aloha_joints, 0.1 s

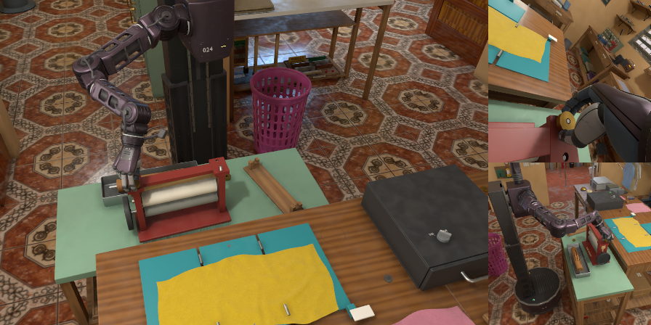R joints 51 71 -56 95 43 -73 69, 514 -435 214, 0 0 -100, 74 -67 0, 25, tips 8 20 104, 21 56 106, 7 59 106, -9 36 47, -18 35 43. Torso joints 742. Base. Camera 1430 -571 1080, -66 35 -66, 46 89 2
[0.896, 1.231, -0.976, 1.661, 0.756, -1.265, 1.209, 0.31, 0.008, 0.020, 0.104, 0.021, 0.056, 0.106, 0.007, 0.059, 0.106, -0.009, 0.036, 0.047, -0.018, 0.035, 0.043, 0.742, 0.000, 0.000, 0.000]

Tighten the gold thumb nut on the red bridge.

[0.896, 1.232, -0.977, 1.659, 0.757, -1.274, 1.211, 0.39, 0.008, 0.016, 0.104, 0.020, 0.061, 0.106, 0.006, 0.064, 0.106, -0.009, 0.036, 0.047, -0.018, 0.034, 0.044, 0.742, 0.000, 0.000, 0.000]
